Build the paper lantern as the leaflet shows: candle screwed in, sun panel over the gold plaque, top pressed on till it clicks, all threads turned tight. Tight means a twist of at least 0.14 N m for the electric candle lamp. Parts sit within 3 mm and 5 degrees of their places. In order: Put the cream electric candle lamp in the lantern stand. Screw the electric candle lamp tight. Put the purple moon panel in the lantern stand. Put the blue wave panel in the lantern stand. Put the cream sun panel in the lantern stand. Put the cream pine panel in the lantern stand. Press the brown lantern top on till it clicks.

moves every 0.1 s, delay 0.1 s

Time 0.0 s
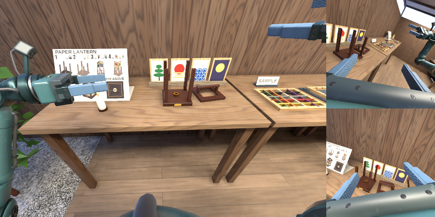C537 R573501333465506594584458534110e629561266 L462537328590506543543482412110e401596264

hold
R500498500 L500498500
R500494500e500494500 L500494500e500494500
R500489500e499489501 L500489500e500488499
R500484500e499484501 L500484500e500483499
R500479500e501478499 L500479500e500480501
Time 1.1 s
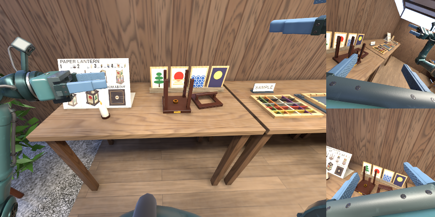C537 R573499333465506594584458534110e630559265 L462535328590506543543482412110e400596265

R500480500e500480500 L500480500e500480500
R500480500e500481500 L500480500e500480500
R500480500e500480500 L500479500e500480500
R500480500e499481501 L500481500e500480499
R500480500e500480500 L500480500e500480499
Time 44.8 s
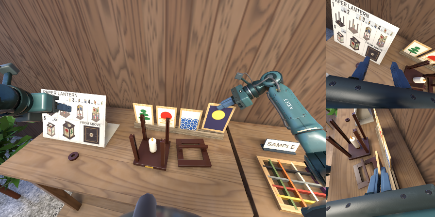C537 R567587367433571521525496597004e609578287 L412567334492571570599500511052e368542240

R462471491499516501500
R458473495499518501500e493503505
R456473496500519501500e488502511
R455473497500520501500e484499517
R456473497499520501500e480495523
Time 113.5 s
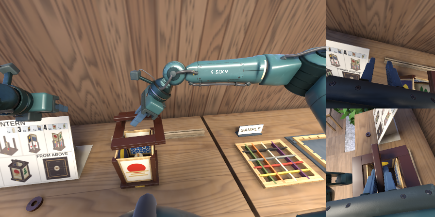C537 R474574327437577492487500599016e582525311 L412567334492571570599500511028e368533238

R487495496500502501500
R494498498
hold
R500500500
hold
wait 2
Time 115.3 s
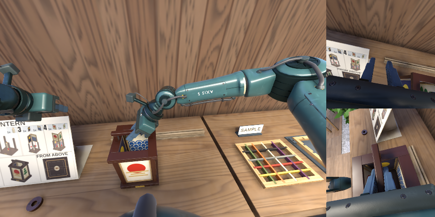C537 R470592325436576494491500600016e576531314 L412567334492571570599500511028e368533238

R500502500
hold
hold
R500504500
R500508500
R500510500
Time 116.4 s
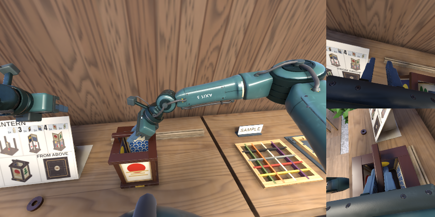C537 R469595326435576495491498600016e575532315 L412567334492571570599500511028e368533238

R501514500499500498500
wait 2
R500509500
R500505500
R500501500
R500499500
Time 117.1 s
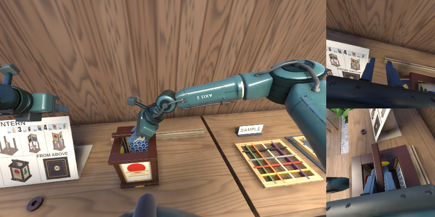C537 R470595326435576495491499600016e575532315 L412567334492571570599500511028e368533238

R500498500
hold
hold
R500498500499500499521
hold
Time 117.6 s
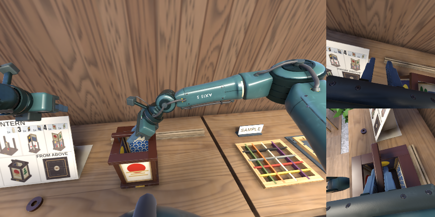C537 R470595325436576494491499600016e575532314 L412567334492571570599500511028e368533238

hold
R501501500
R501501500500500500500
hold
hold
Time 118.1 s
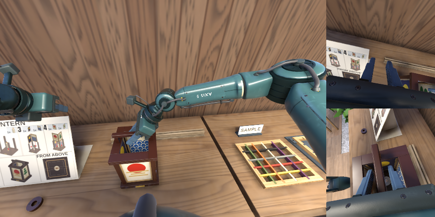C537 R470595325436577494491500600037e575532315 L412567334492571570599500511028e368533238

hold
R500497500
R500493500
R500487500
R500481500500500500508
R503476497
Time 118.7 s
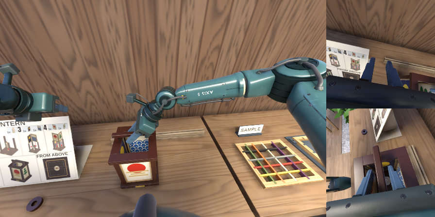C537 R470592325436577494491500600037e576531314 L412567334492571570599500511028e368533238

R506473493500500500511
R511472488e514480491
R516472484
R522476478
R527479473
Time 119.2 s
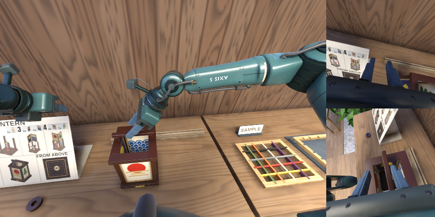C537 R474577321436577494491500600049e582522310 L412567334492571570599500511028e368533238

R528483471
R527486472
R523490476
R519492481
R513495487
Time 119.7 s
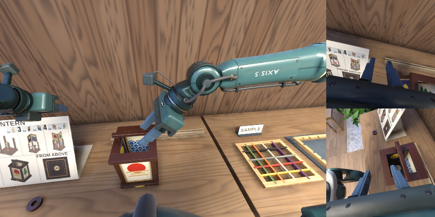C537 R487569307436576495491500600049e597517301 L412566334492571570599500511028e368533238

R508497492
R503498496
hold
R500500500
hold
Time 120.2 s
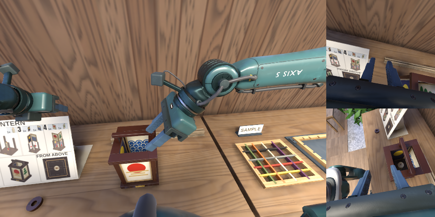C537 R492567302436576494491500600049e602517298 L412566334492571570599500511028e368533238

hold
hold
hold
hold
hold
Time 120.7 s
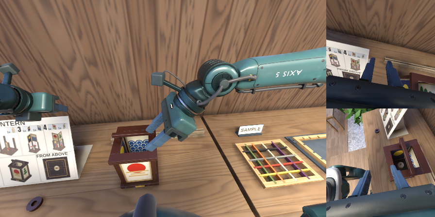C537 R492567302436577494491500600049e602517298 L412567334492571570599500511028e368533238

hold
hold
hold
hold
hold
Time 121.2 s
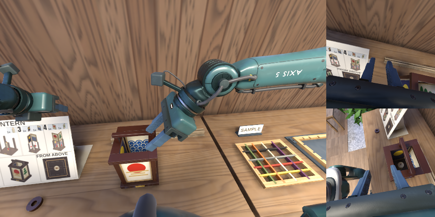C537 R492567302436577494491500600049e602517298 L412567334492571570599500511028e368533238

done
